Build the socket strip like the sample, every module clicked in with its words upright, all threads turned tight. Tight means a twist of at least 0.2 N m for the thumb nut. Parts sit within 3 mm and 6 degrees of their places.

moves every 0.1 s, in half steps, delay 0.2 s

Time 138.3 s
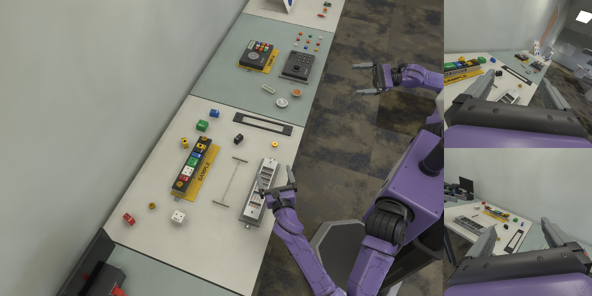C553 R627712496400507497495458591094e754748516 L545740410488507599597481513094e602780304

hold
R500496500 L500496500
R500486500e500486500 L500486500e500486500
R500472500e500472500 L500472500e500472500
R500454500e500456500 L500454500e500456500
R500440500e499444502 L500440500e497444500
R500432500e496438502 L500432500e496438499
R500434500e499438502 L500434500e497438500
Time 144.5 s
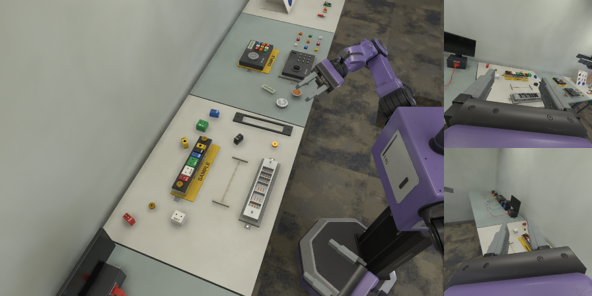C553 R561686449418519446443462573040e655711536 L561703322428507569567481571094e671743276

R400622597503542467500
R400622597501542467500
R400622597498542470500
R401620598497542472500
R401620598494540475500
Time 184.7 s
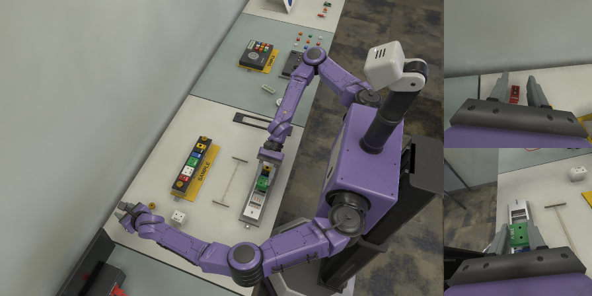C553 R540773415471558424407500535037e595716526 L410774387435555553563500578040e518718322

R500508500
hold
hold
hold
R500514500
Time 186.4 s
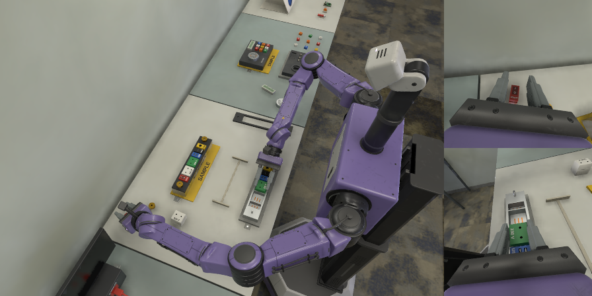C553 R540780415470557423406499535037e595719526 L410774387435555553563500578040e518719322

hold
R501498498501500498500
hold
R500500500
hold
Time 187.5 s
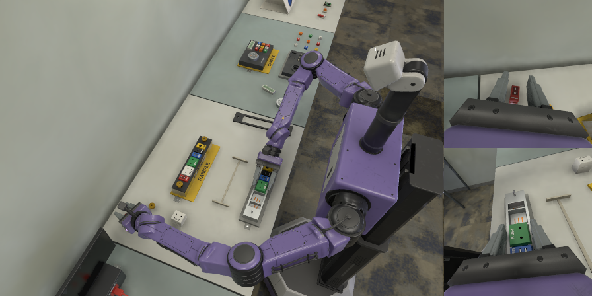C553 R540780415471558424407500536050e594719526 L410775387435555553563500578040e518720322

L501546498
hold
hold
L502502501500500500471
hold
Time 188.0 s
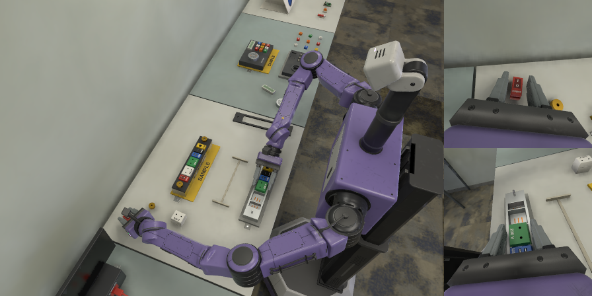C553 R539780415471558424407500536050e594719526 L411785386435555553563500578040e518726324

hold
L500500500
hold
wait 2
R500476500
R499456502500504500500
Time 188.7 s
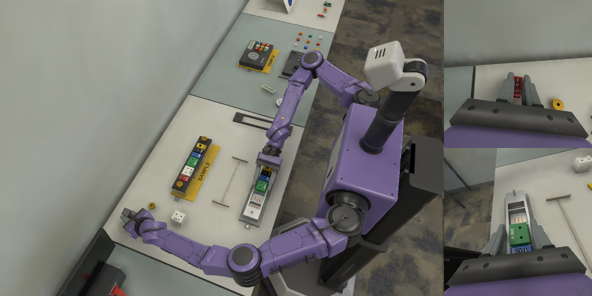C553 R540780415471558424407500536050e594719526 L411785386435555553563500578020e518726324

R484442510503522500500e518484512
R467448522504544498500e526508516
R438462545504562498500
R415476562502574497500
R399488578502578497500
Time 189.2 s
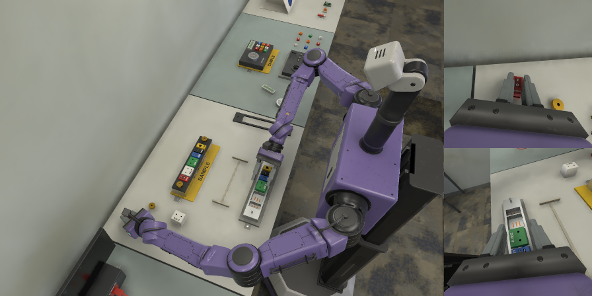C553 R536772418460560431414500551050e597718527 L411785386435555553563500578020e518726324

R394494582502580497500 L500496500
R396498583504580498500 L502476501
R397500584504580498500 L505452504500502500500
R401500585502580497500 L523420513497504495500
R403500586502580497500e449512467 L547400525493506492500
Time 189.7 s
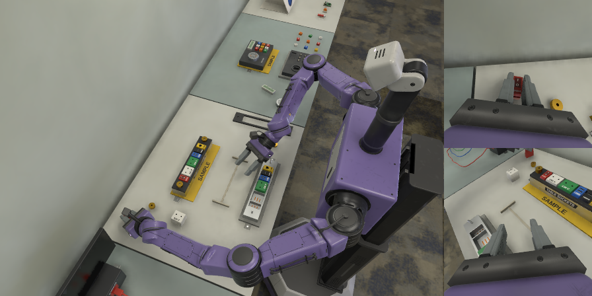C553 R516771433432563461450500587050e596724526 L411782387435555553563500578020e518724323

R406500586501580496500 L583404540490508487500e514370470
R407502585501580496500 L614424553488508486500e520362478
R410502584501580496500 L638454561488508486500e525362492
R410502584502580494500 L650478566488506486500e526374506
R413500584501580493500 L656494568489506488500e525402507
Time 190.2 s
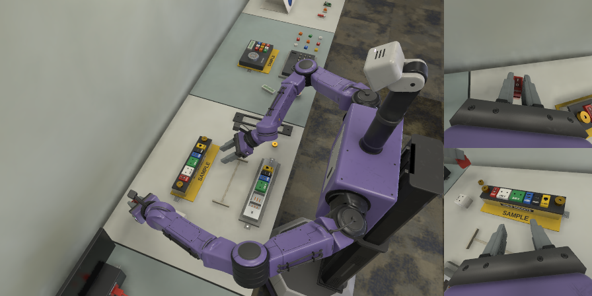C553 R497771449424565501502501600050e585725519 L426766395441561553567500575020e520701318

R414500582499580494500 L657502569490506490500e521438499
R417500582499578494500 L658504572492506491500
R418500580499578494500 L655504575493506492500
R422500576499574494500 L655502578497506495500
R427500569498570496507 L655502578498508496500
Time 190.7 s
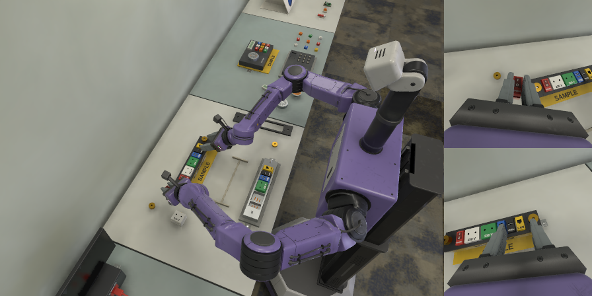C553 R480771466437568538552501585050e572723506 L456765408447568550569500572020e524688318

R441500558497558498500 L655500578498508499500
R456500542498544499500 L654498577500508500500
R474500526498526499500 L654498577503508502500
L653498578505506504500
L653498578506506505500
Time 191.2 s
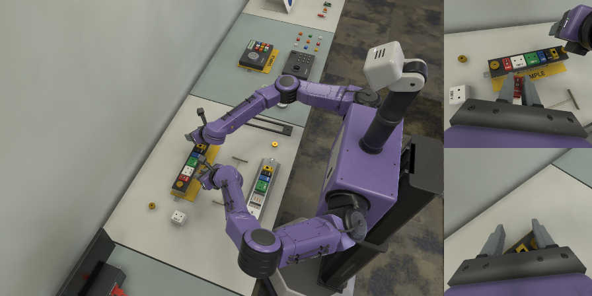C553 R469771476457570557580500560057e563722490 L486765423450570552573500569020e523688321

L653498578508506506500
L653498578509508507500
L651496577511508509500
L644496573514508508500
L633496568514506508500
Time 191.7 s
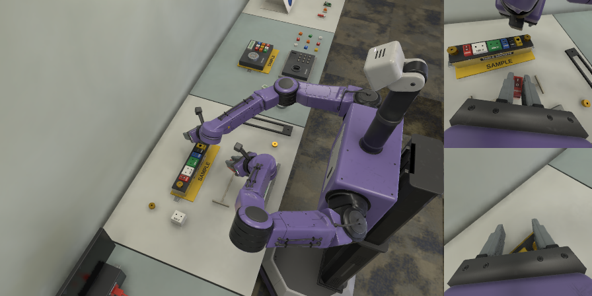C553 R468771477458570558581500558057e562722489 L515765439450565557575501566020e518687339

L609496556515506510500
L585496545513504510500e514496601
L553496527509502507500
L526498513506502505500
hold
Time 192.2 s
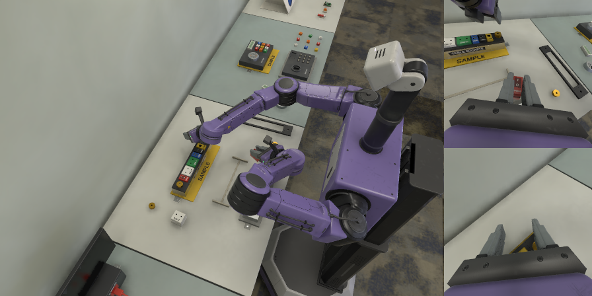C553 R468771477458570558581500559057e562722489 L536764450448556564578500563020e519687361

hold
L500500500
hold
R502500501500502500500
hold
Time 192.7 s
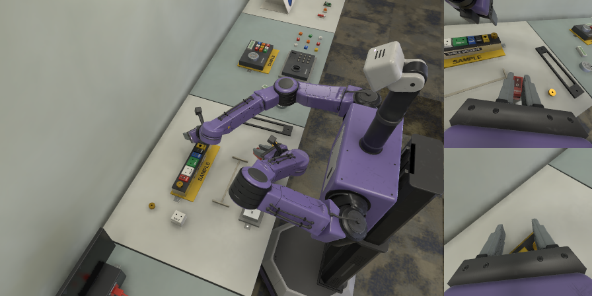C553 R468771477458570558581500559057e562722489 L537764450448555565578500563020e520687362

B500500503
B499500513
B497500529
R499498494 L500500497 B495500545
B494500558
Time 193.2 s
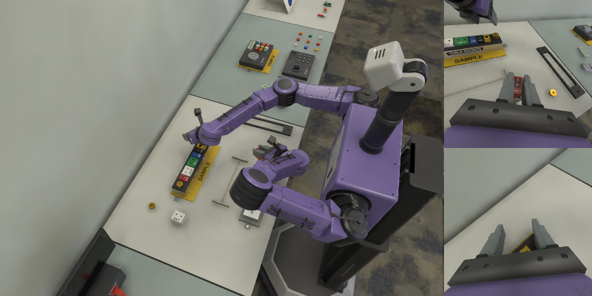C553 R466771472456570557580500561057e560722486 L535764448445555563576500565020e521687359

B493500567
L500500497500498500500 B492499574
R500500497500498500500 B492499577
B492499578
L501498498 B492499574
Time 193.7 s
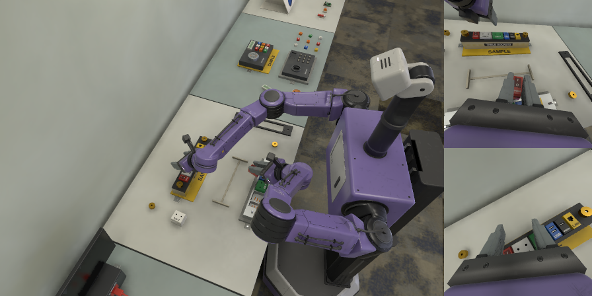C553 R457771431444570545563500578057e544722467 L530764424432555548558500582020e537687335

R500500500 B493500568
B494500558
B495500546
R499500504 B496500531
L499500504 B498500516
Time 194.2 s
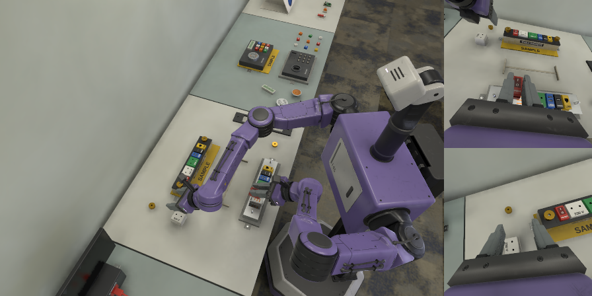C553 R457771391435570531543500590057e534722447 L530764401422555532538500593020e557687316

R499500507500502500500
hold
hold
L502500501500502500500
hold
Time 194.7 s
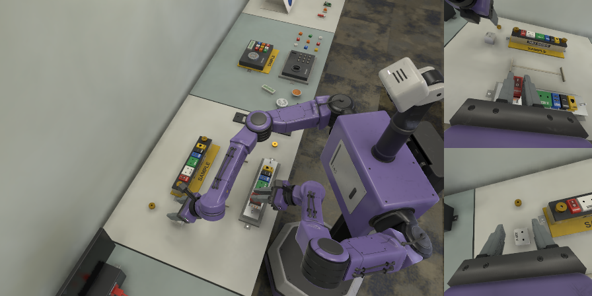C553 R458771387435570529541500591057e533722444 L530764399422555529535500594020e560687314

hold
L500500500
hold
hold
hold
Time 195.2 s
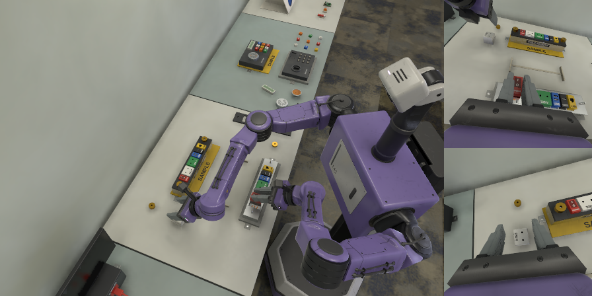C553 R458771387435570530541500591057e533722444 L530764399422555530536500593020e560687314

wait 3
L500518503
L500538503
L502554504
L502560504
L500554503
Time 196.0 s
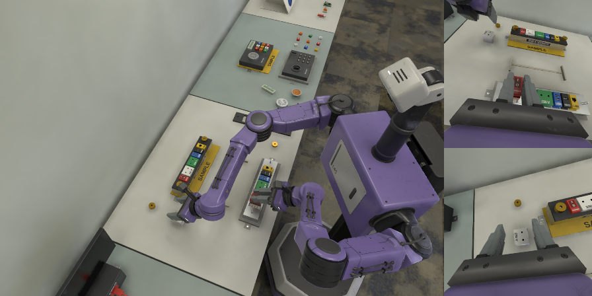C553 R458771387435570530541500591057e533722444 L530768399422555530536500593020e558690316

L500544503
L502528501
hold
hold
hold
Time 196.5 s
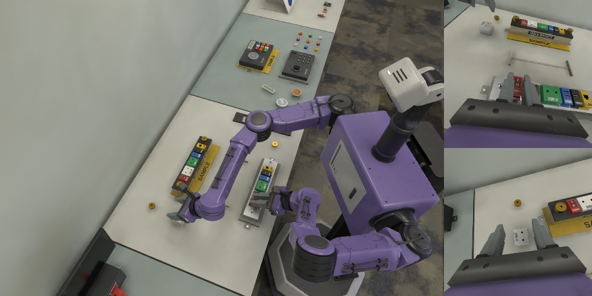C553 R458771387435570530541500591057e533722444 L531776399422555530536500593020e556695319

hold
L500514500
L500528500
L500540500
L500546500
L500538500
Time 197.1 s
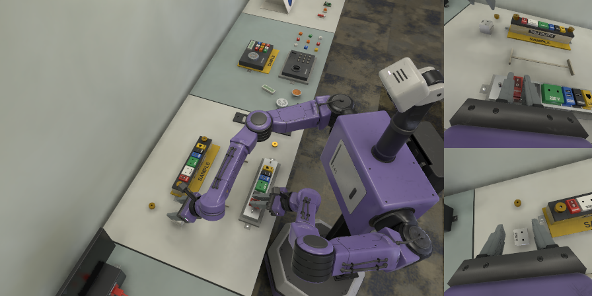C553 R458771387435570530541500591057e533722444 L531778399421554530536500593020e555697320

hold
hold
hold
hold
L500514500
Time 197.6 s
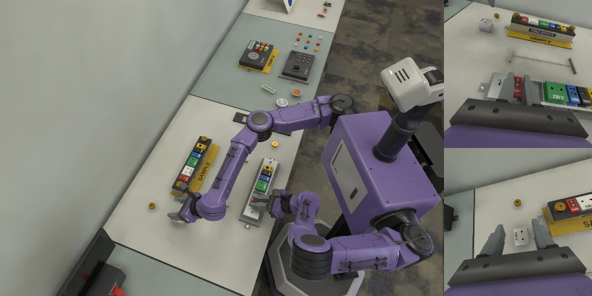C553 R459771387435570530541500591057e533722444 L531780399420552530536500593020e555698321

L500502500
L500500500
L500500500498500493512
L500500500498500496500
hold
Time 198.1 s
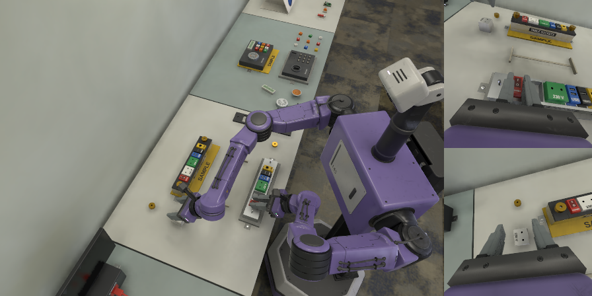C553 R458771387435570530541500591057e533722445 L530780399421554530536500593032e555698321

hold
hold
hold
R500518500
R501536498
R501556498
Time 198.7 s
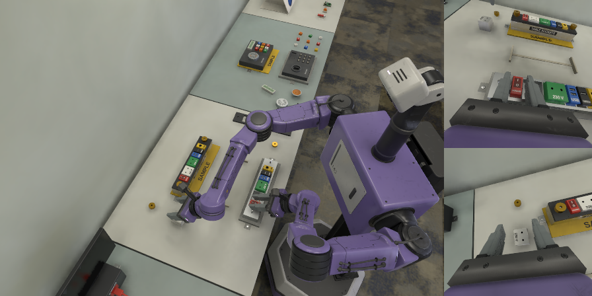C553 R458771387435570530541500591057e533722444 L530780399422555530536500593032e555698320

R501566498
R501564498
R501556498
R500536500
hold
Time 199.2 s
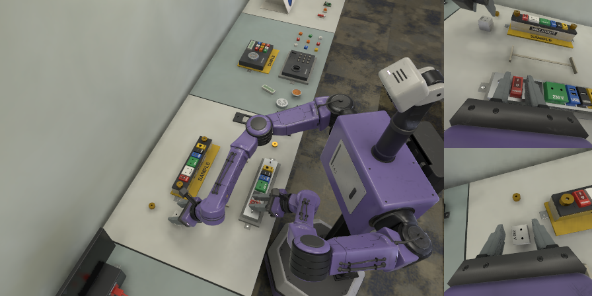C553 R458781387435570530542500591057e535728442 L530780399422555530536500593032e555698320

hold
R500502500500500500471
hold
hold
hold
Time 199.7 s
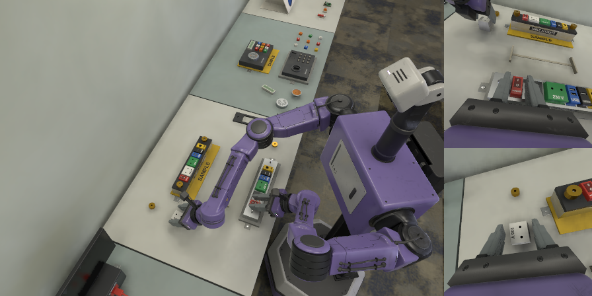C553 R458785387435570530541500591039e535729442 L530780399422555530536500593032e555698320

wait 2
R501482498500492500500 L501478498e507478495
R501462496500482500500 L501454493500500497500
R507436488500464500500 L501426470494502488500
R518422481500448500500 L500416439490502477500
R536418467500434500500 L501424399487504469500
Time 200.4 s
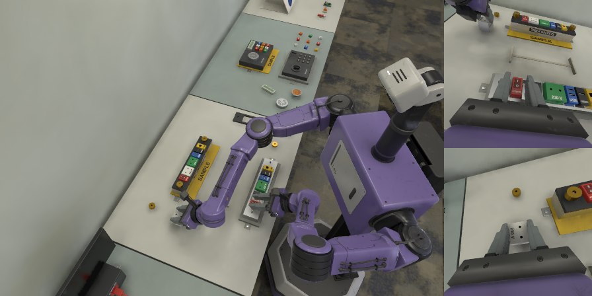C553 R458782387433570526537500593037e534727446 L530777399422555530536500593032e557693317

R555424454500426500500 L501444368486504466500
R577438441500422500500 L503468346486504466500
R597454429500420500500 L500486336488504467500
R616470421500420500500 L500498334490502471500
R630482414500420500500e508514542 L498502332492502475500
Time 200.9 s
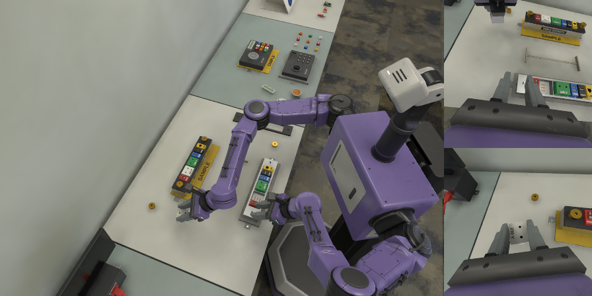C553 R467768379429570495493500600037e533722463 L530765377435572525538501593032e578684288

R638492410498420499500 L498502332494502482500
R641498410498420499500 L497502331496502486500
R642500411498420499500 L495502333498502493500
R641500413500420500500 L494502334500504497500
R639500416500422500500 L492502343502504504500
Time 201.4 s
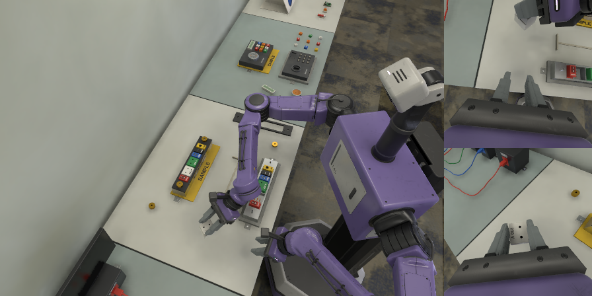C553 R492765363441570459443500582037e534724469 L530765344446581523540500592032e609691267

R635500421498426499500 L493502351504504508500e643712484
R634500422498426499500 L493504354506504512500e625708513
R638500423498424499500 L494504344506502515500e608670535
R641500423498422499500 L493504339508502519500e593630544
R646500422498420499500 L492502343511502524500
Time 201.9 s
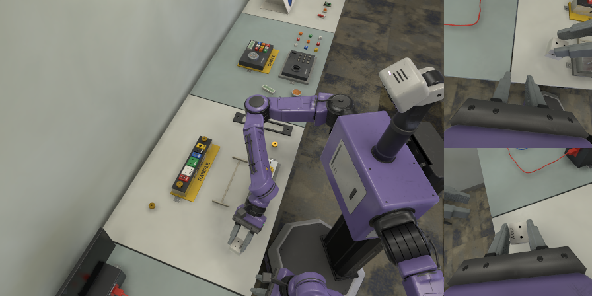C553 R519764347468570436410500544037e534726466 L528764315443578527542500591032e636726264

R648500421498420499500 L494500367513502528500
R646500422500420500500e500508420 L492500394513500531500
R647500425500420500500 L495498432510498526500
R647500428498420499500 L496498463506498518500
R642500431498422499500
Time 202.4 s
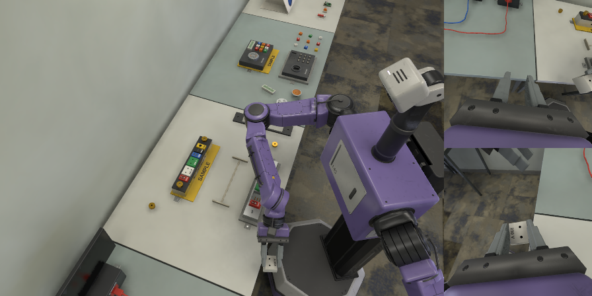C553 R547765332505570429400500492037e533726453 L526763289431564534544500590032e647743272

R636498435498426499500
R615498446498436499500
R590498457498450499500
R560498473498466499500
hold
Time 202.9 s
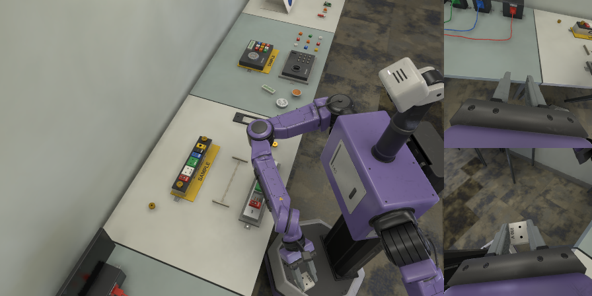C553 R573765320539570440416500446037e537728434 L526763285428560534543500590032e648745273

hold
R503500500
hold
hold
B500500499
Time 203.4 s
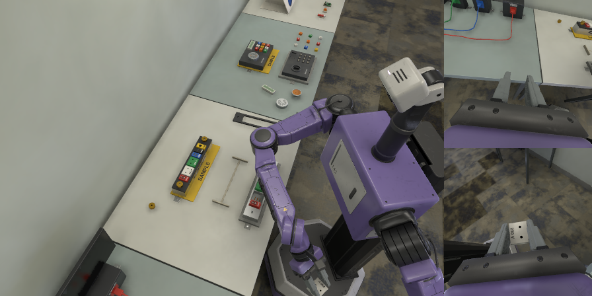C553 R578765317546569444423500437037e538729431 L526763285428560534543500590032e648744273

B500500494
B500500485
B500500474
L498500503 B500500464
B500500455
B500500446
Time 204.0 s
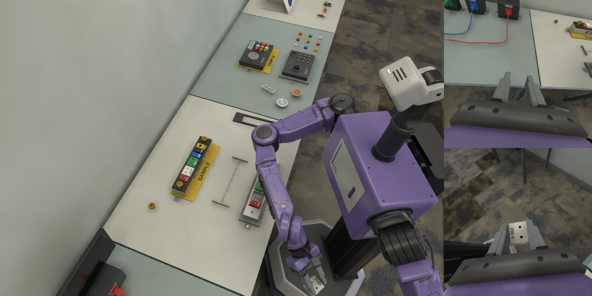C553 R573765321542569441419500442037e540729437 L519763292430560539549500587032e640745272

R499500502 L499498502 B500500439
B500500432
B500500426
R499498504 L500500503 B500500421
L500500503 B500500417
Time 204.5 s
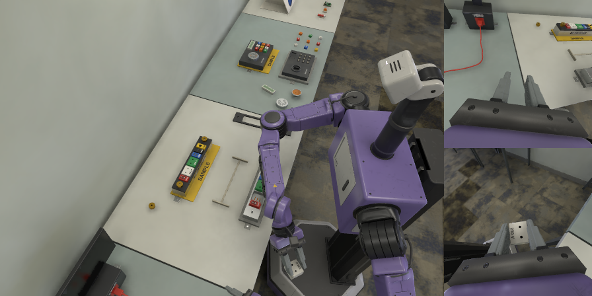C553 R558765336528569434408500461037e551729456 L499763320440560553567500574032e612744273

R500498503 L500500503500502500500 B499500415
B499500413
B500500413
B500500414
B500500417
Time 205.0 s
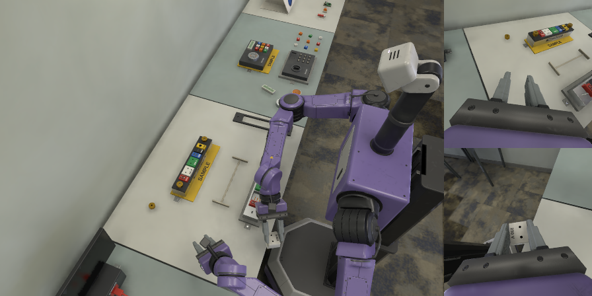C553 R543764361507569428400500490037e572728478 L482763363460560569586500550032e576744285

B500500420
B500500424
B500500430
B500500437
B500500444
